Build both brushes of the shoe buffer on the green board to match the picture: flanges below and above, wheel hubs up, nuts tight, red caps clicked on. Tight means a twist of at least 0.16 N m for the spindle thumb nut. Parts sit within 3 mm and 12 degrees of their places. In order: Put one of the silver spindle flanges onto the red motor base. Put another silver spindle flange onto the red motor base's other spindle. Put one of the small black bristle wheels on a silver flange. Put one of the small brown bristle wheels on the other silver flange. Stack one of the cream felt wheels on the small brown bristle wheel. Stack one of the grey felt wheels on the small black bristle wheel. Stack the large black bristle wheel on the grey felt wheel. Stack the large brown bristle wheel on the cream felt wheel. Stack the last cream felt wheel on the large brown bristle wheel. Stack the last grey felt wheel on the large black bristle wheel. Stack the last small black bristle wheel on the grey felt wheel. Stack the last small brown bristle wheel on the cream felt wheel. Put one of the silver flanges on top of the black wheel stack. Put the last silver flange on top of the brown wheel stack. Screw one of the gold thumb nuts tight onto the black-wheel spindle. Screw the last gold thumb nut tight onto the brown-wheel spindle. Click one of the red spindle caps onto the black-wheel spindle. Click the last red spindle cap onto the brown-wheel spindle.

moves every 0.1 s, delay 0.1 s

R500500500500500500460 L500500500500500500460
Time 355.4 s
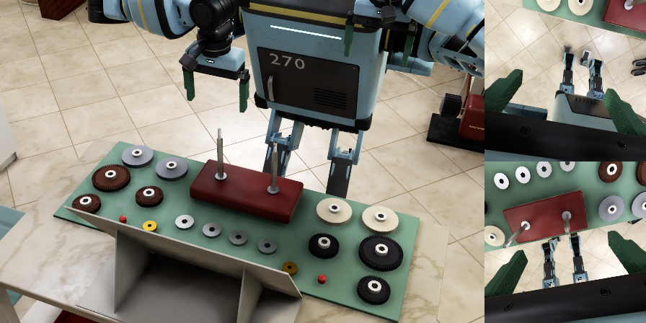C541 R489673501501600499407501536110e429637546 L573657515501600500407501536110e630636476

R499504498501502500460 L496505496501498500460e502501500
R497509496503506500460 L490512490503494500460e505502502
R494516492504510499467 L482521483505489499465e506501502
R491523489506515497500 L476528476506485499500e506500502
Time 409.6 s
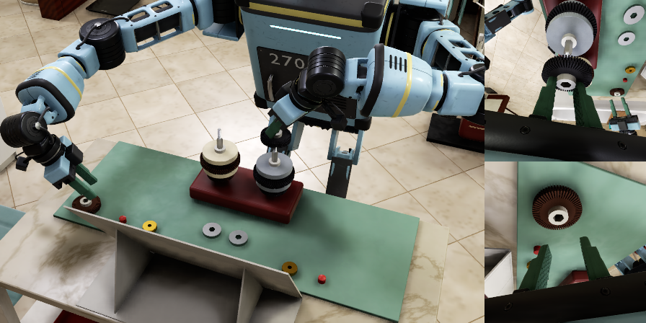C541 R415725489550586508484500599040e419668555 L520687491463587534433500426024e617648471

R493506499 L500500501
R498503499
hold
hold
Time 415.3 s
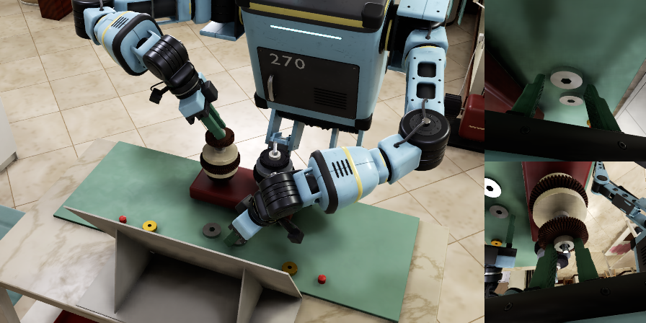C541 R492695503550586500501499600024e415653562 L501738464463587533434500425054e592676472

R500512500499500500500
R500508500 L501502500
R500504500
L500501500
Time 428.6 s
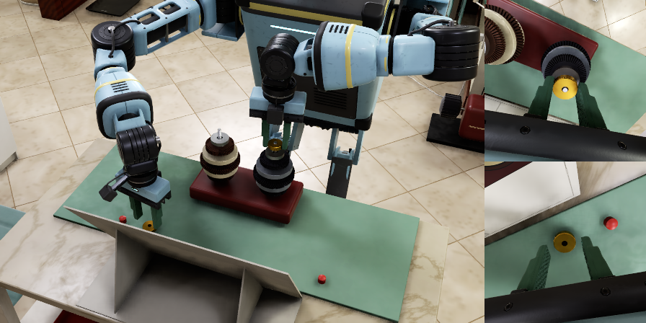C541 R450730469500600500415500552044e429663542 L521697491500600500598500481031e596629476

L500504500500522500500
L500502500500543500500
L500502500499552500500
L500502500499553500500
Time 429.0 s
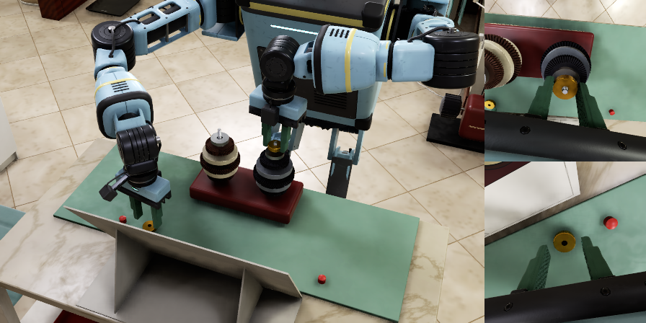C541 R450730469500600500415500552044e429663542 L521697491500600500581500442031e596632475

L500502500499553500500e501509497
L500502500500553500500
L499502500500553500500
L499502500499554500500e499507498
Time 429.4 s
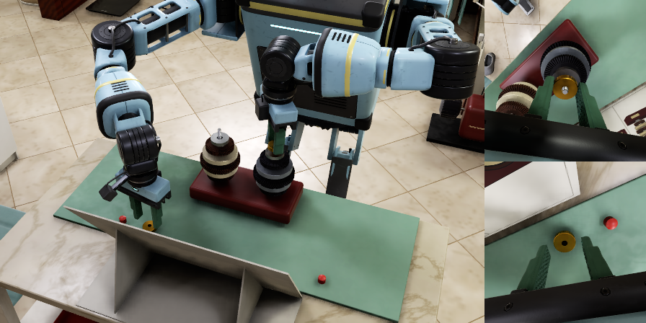C541 R450730469500600500415500552044e429663542 L521698491500600500515500401031e597636473

L499502501499554500500
R499500500 L500502501499553500500
L500502501500554500500
L500502501500554500500
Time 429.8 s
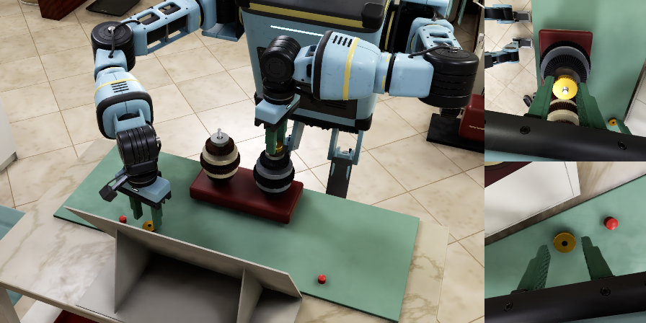C541 R450730469500600500415500552044e429664542 L521698491500600500439500421031e596640472

L500502501499554500500e498506499
L500502501499554500500
L500502501500553500500
L500502501500553500500
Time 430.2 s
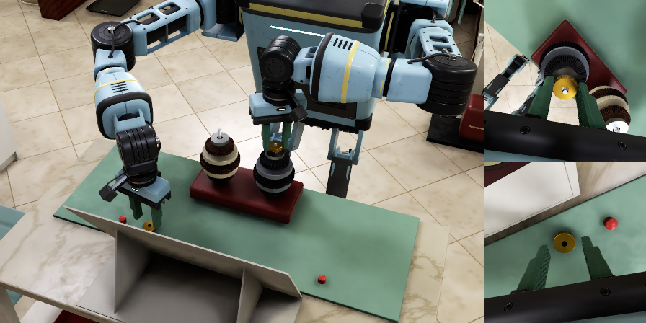C541 R450730469500600500415500552044e429664542 L521698490500600500401500490031e596643472

L500502501500554500500e500506499
L501502501500554500500
L501502501500553500500
L501502501500554500500
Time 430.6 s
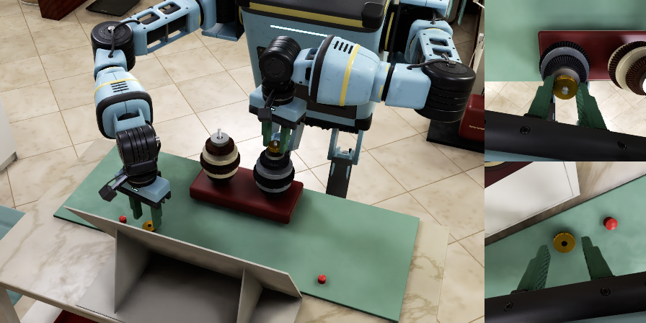C541 R450730469500600500415500552044e429663542 L521698491500600500424500564031e596646471

L501502501500554500500e500505499
L501502501500550500500
L501502501500531500500
L501502500500511500500
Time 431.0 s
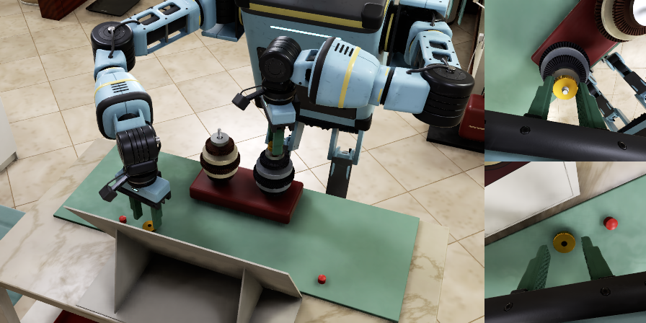C541 R450730469500600500415500552044e429664542 L521698491500600500487500599031e595649471

hold
hold
L500500500500500500500
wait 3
L500500500500500500510
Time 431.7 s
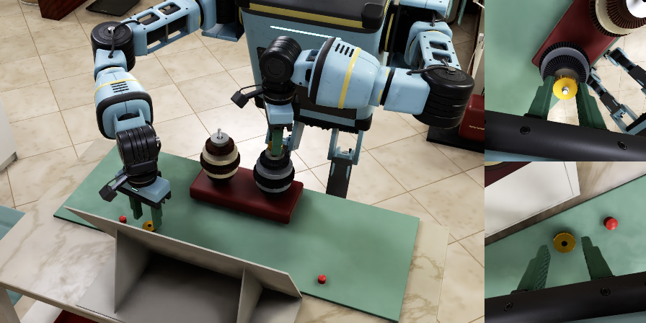C541 R450730469500600500415500552044e429664542 L521698491500600500491500600031e595649471

hold
hold
hold
L500500500500499500500
L500500500500483499500
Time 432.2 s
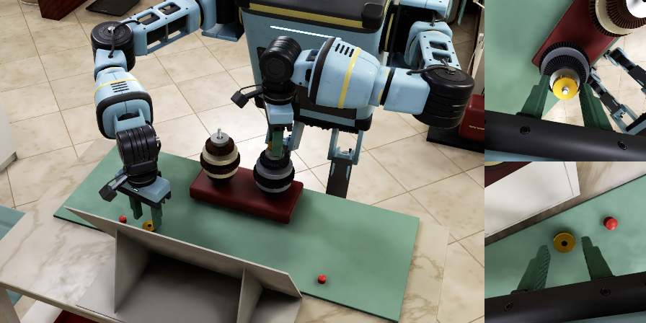C541 R450730469500600500415500552044e429664542 L521698491500600500491500600041e595649471

L501500500500462499500
L500500500501451500500
L500500500501449500500
L500500500501448500500e501493501
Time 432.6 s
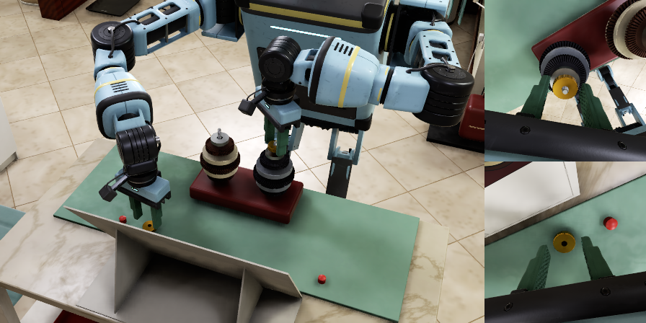C541 R450730469500600500415500552044e429664542 L521698491500600500446500584041e595648471

L500500500500448500500
L500500500500449500500
L500500500501449500500
L500500500501449500500
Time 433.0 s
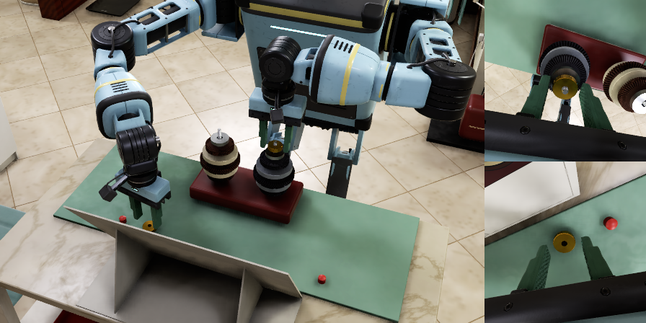C541 R450730469500600500415500552044e429664542 L521698491500600500402500522041e596645471

L500500500501448500500e500490502
L500500501500448500500
L500500500500449500500
L500500500501449500500
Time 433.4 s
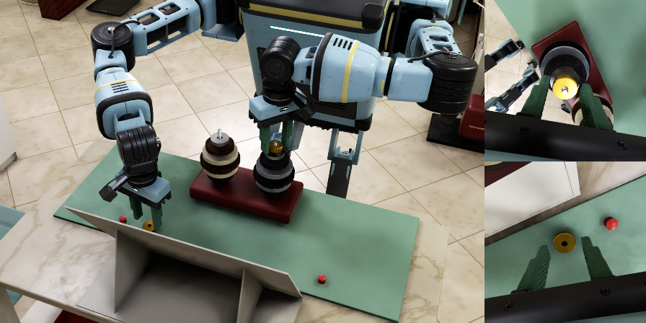C541 R450730469500600500415500552044e428664542 L521698491500600500411500454041e596642472

L500500500501448500500
L500500500500448500500
L500500500500449500500e500489503
L500500500501449500500
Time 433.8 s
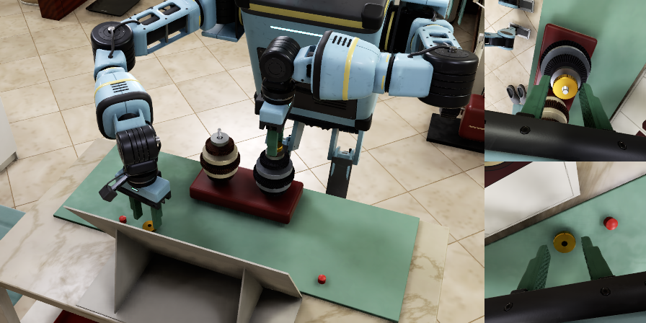C541 R450730469500600500415500552044e428664542 L521698491500600500479500402041e596639472

L500500500501449500500
L500501500501449500500
L500500500500449500500
L500499500500448500500e499487504
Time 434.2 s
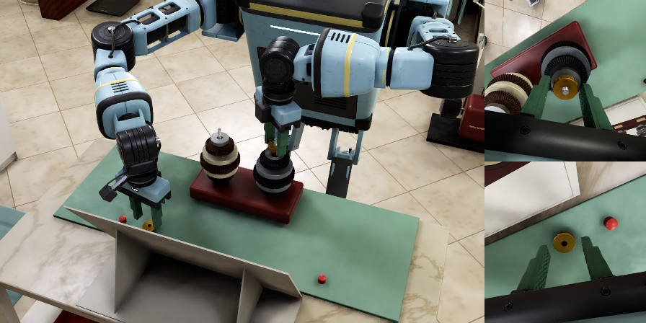C541 R450730469500600500415500552044e429664542 L521698491500600500554500416041e596636474

L500500500501448500500
L500500500501449500500
L500500500501449500500
L500500500500449500500
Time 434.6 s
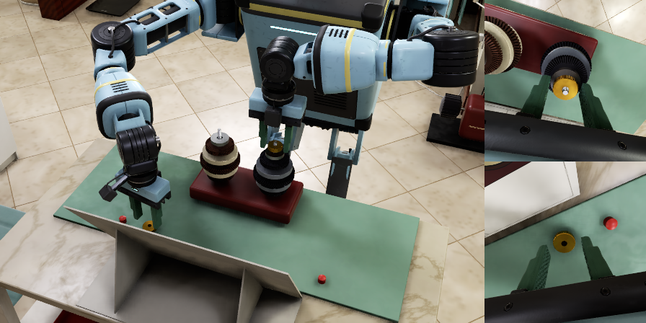C541 R450730469500600500415500552044e428664542 L521698491500600500598500478041e596631475

L500500500500450499500
L500499500501466500500
L500500500501487500500
L500500500
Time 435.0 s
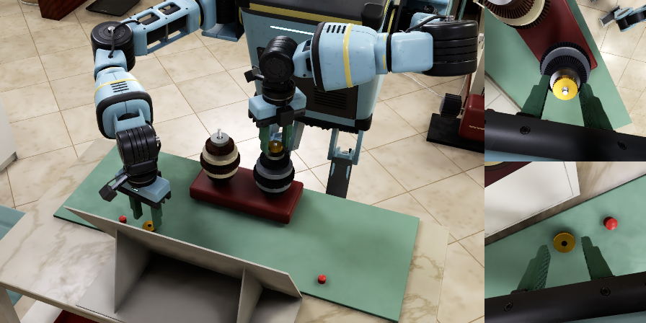C541 R450730469500600500415500552044e428664542 L521698491500600500590500544041e596627477

L500500500500500500481
hold
L500500500
hold
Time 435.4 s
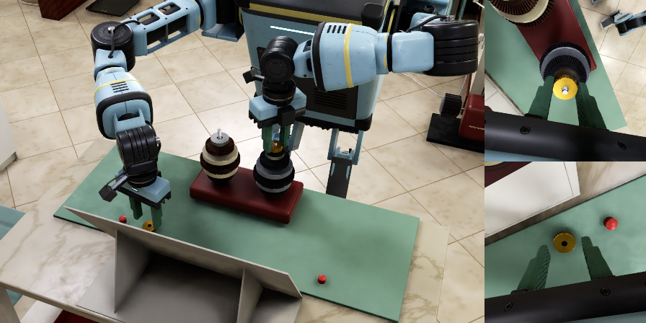C541 R450730469500600500415500552044e428664542 L521698491500600500589500546029e596627477

L500500500500502500500
L500500500499518500500e500500500
L500500500499538500490
L500500500499549500500
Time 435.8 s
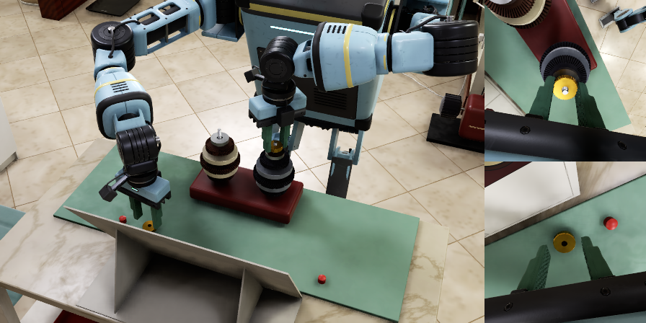C541 R450730469500600500415500552044e428664542 L521698491500600500591500542029e596627477

L500500500499551500500
L500500500499551500500e501509496
L499500500499552501500
L499500500500552501500
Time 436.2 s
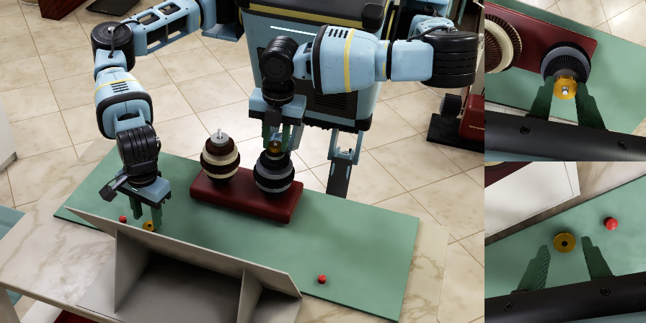C541 R450730469500600500415500552044e428664542 L521698491501600500592499462029e596632475

L499500500500551500500e500509497
L499500500499551501500
L499500500500551501500
L499500500499552500500e500507498
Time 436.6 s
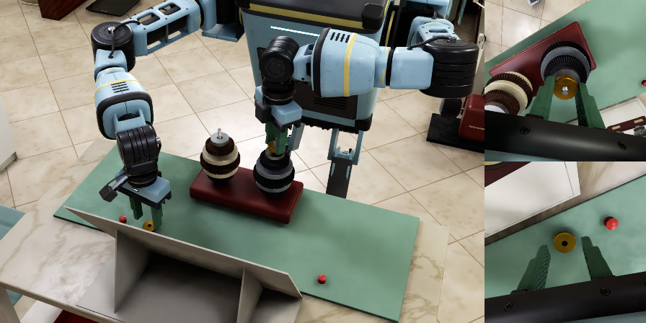C541 R450730469500600500415500552044e428664542 L521698491500600500538500408029e596636473

L499500500499552501500
L499500500500551501500
L499500500499551500500
L499500500499552500500e500504499
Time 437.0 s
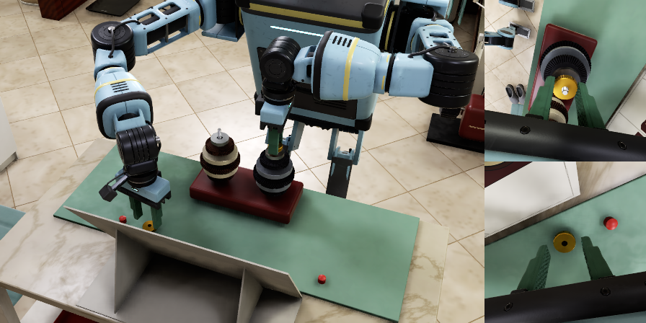C541 R450730469500600500415500552044e428664542 L521698491500600500462500408029e596640472

L499500500500552501500
L499500500500551501500
L500500501499551501500
L500500501499552501500
